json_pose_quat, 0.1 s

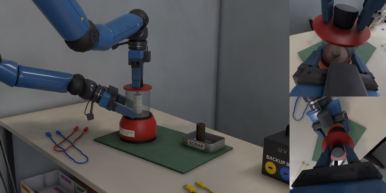R 603 7 216, 0 0 -100, 73 68 0, 47. L 587 16 117, 71 -57 -42, -63 -77 -1, 94. Base. Camera -302 -1194 570, 59 76 -26, 79 -61 0
{"right": {"position": [0.603, 0.007, 0.216], "rotation": [0.000, -0.398, -0.917, 0.001], "gripper": 0.047}, "left": {"position": [0.587, 0.016, 0.117], "rotation": [0.175, 0.792, -0.286, 0.511], "gripper": 0.094}, "base": [0.000, 0.000, 0.000]}

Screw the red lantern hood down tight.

{"right": {"position": [0.604, 0.008, 0.215], "rotation": [0.000, -0.171, -0.985, 0.000]}, "left": {"position": [0.589, 0.017, 0.110], "rotation": [0.177, 0.797, -0.282, 0.504]}}
